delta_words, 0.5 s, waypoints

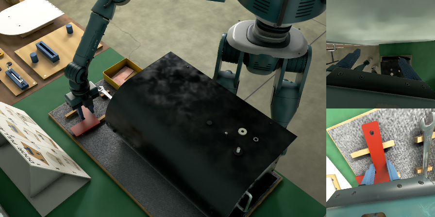R -288 1067 877, 0 100 0, 76 0 65, 33. L 426 506 511, 27 94 -19, -87 15 -47, 110. Base. Camera 1106, 0 77 64, 100 0 0

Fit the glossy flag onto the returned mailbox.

R up 29 close 33
